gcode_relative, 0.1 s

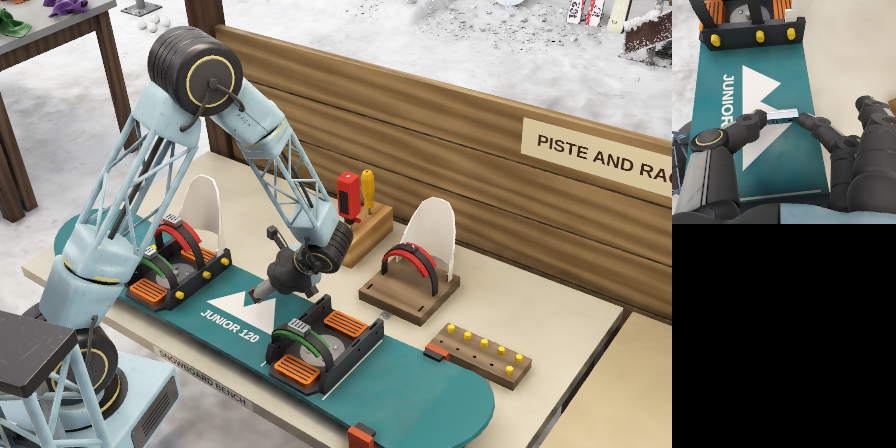R 546 -119 105, 25 63 -74, 91 -41 -5, 38, tips 0 -34 176, 30 101 173, 0 28 178, -30 106 172. Base. Camera -652 -810 1239, 75 33 -58, 36 -93 -6

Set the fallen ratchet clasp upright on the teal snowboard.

G91 G1 X2.7 Y3.9 Z-7.2 A1.6 B-0.8 C2.3 S23.0
